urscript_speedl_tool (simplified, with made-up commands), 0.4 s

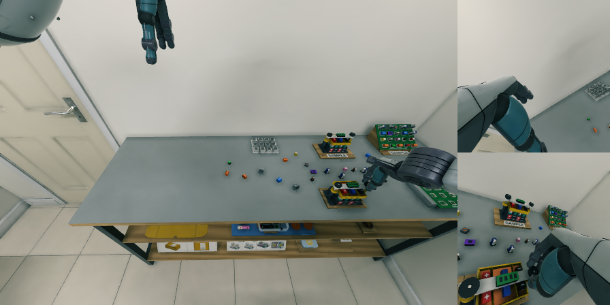R 555 540 377, 0 100 0, 62 0 79, 14, tips 17 41 152, 34 74 154, 8 75 154. L -168 96 466, 0 100 0, 2 0 -100, 119, tips 21 14 152, 30 -130 154, 6 -130 154. Base. Camera 648, 0 70 72, 100 0 0

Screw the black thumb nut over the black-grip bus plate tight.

right: speedl(in_tool([0.001, 0.000, -0.002, -0.01, 0.01, 0.14]), a=5)
right: rq_move(255)
right: set_thumb([-0.004, -0.022, 0.012])
right: set_index([0.002, 0.013, 0.004])
right: set_middle([0.000, 0.011, 0.006])
left: speedl(in_tool([0.000, 0.000, 0.000, 0.00, 0.00, 0.00]), a=5)
left: rq_move(0)
left: set_thumb([0.000, 0.000, 0.000])
left: set_index([0.000, 0.000, 0.000])
left: set_middle([0.000, 0.000, 0.000])
set_base([0.000, 0.000, 0.000])
